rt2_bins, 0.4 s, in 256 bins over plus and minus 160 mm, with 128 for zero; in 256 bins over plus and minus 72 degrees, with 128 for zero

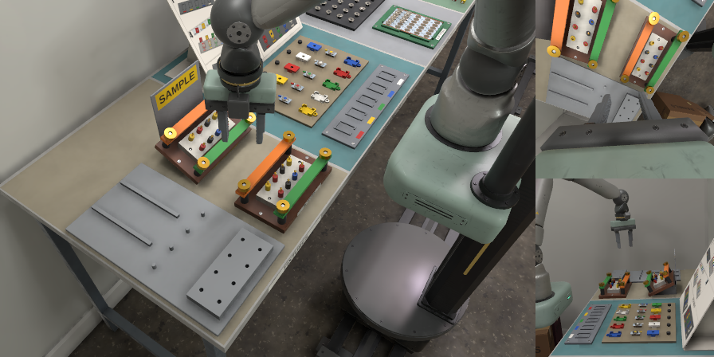R 354 391 205, 1 0 -100, -87 -49 -1, 50. Base. Camera 18 841 755, 34 -54 -77, -84 -55 2

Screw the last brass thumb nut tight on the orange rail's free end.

0 128 128 129 128 128 128 140 128 128 128
